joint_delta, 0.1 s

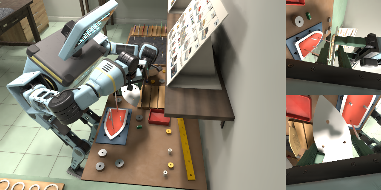R joints 147 23 -87 95 -59 87 123, 471 -22 183, -12 24 -96, -75 -65 -7, 89. L joints 101 43 -51 118 105 -51 -114, 488 29 182, 9 -93 -35, -1 -35 94, 24. Torso joints 255. Base. Camera 866 -767 862, -31 70 -65, 92 39 -1

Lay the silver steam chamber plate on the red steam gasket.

R492498506497487480487488 L500513501506486507519499 B500500500
